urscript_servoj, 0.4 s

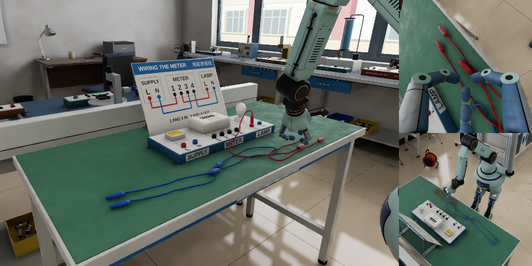R joints 11 32 123 -81 32 -28, 382 -224 50, 5 -57 -82, -5 82 -57, 22, tips 0 -19 133, 17 10 133, -16 10 133. Torso joints 272. Base. Camera 27 742 423, 61 -71 -35, -76 -65 2
servoj([0.1991, 0.5657, 2.1544, -1.4204, 0.5601, -0.4937])
rq_move(215)
set_thumb([0.000, -0.019, 0.133])
set_index([0.017, 0.010, 0.133])
set_middle([-0.016, 0.010, 0.133])
set_torso([0.272])
set_base([0.000, 0.000, 0.0000])

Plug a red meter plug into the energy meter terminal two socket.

servoj([0.2109, 0.6072, 2.1159, -1.3893, 0.5670, -0.5036])
rq_move(189)
set_thumb([0.000, -0.026, 0.133])
set_index([0.023, 0.014, 0.133])
set_middle([-0.023, 0.013, 0.133])
